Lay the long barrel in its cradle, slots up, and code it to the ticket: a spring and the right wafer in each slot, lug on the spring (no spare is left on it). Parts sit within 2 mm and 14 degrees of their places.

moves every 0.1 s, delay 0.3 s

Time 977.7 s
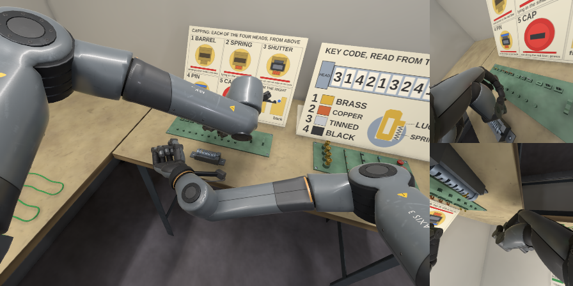C546 R466600355473454585441578523000t538563602i525542564m506540565r487537559e574580297 L503608367501600501572500430000t517461608i524450609m506456566r487458559e441527317 E506546

L486505484499476500500
L490506489499484500500
L495504495499493501500
L499502499
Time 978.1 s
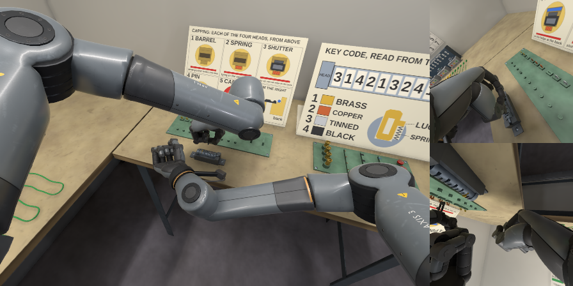C546 R466600355473454584441578523000t538563602i525542564m506540565r487537559e574580297 L495609358500600501595500470000t517461608i524450609m506456566r487458559e441527317 E506546

hold
hold
hold
L500502499
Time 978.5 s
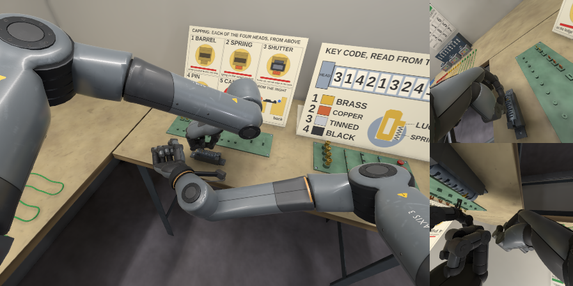C546 R466600355473454585442578523000t538563602i525542564m506540565r487537559e574580297 L492611355500600501599500484000t517461608i524450609m506456566r487458559e441529317 E506546

L500504499
L500505500
L500504500
L500503500
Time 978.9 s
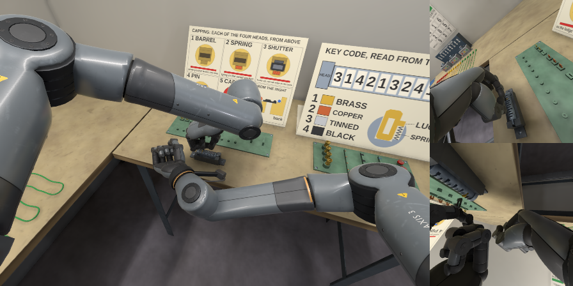C546 R466600355473454585442578523000t538563602i525542564m506540565r487537559e574580297 L492611355500600500599500484000t517461608i524450609m506456566r487458559e441529317 E506546

L500503500
hold
hold
hold
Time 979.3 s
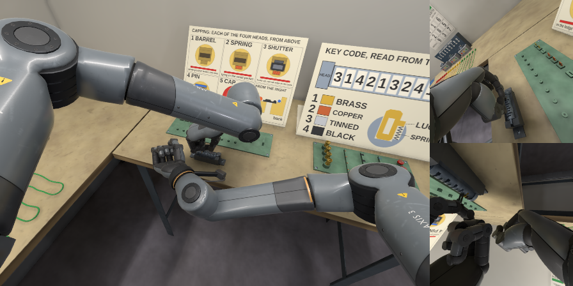C546 R466600355473454585442578523000t538563602i525542564m506540565r487537559e574580297 L492613355500600500599500484000t517461608i524450609m506456566r487458559e441530317 E506546

L500502500
L500504500
L500505500
L501504500t500497498i500501498m500500502r500500502
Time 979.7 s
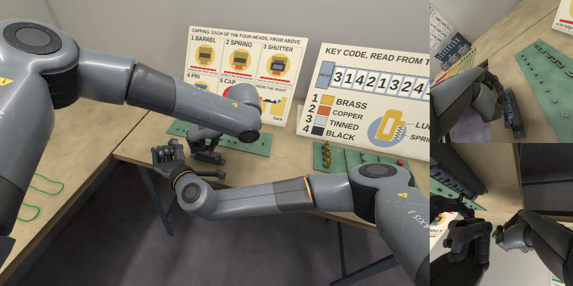C546 R466600355473454585442578523000t538563602i525542564m506540565r487537559e574580297 L492613355500600500599500484000t517461608i524450609m506456566r487458559e442530317 E506546

Lt500499499i500500499m500500505r500501504
Lt500503500i500496500m500500506r500501505
Lt500508501i501492500m500500506r500501505
Lt500509500i501490500
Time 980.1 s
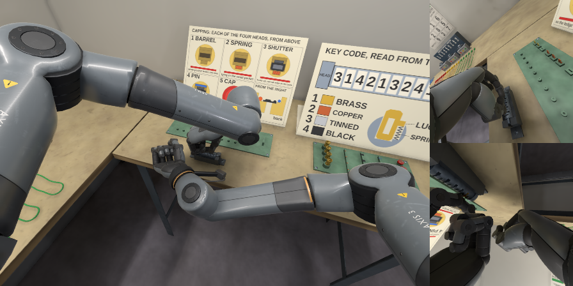C546 R466600355473454585442578523000t538563602i525542564m506540565r487537559e574580297 L492615355500600500599500484000t517461608i524449609m506456567r487459560e442531318 E506546

Lt500505500r500500502
Lm500500501
hold
hold
